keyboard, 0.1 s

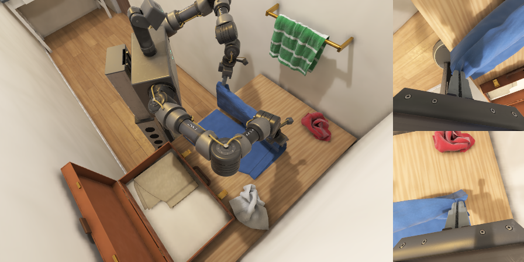R 273 984 468, 39 91 14, 60 -13 -79, 3. L 25 897 794, -23 97 -12, -9 -15 -98, 3. Base. Camera 1927, -12 87 48, 99 14 0

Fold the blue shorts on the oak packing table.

R> d2 w2 q1 l1 x1 L> d1 w1 x2 B -1 0 -0.4
